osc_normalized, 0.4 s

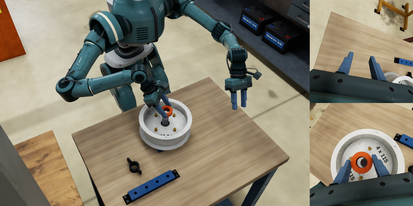R 467 -220 176, 46 28 -84, 52 -85 0, 53. L 671 6 204, 48 -29 -83, -21 -95 22, 42. Base. Camera 1050 -805 1137, -50 44 -75, 66 75 0

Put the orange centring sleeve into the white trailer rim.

[0.002, -0.021, -0.030, 0.001, 0.001, -0.011, 0.21, 0.000, 0.000, 0.000, 0.000, 0.000, 0.000, 0.25, 0.000, 0.000, 0.000]
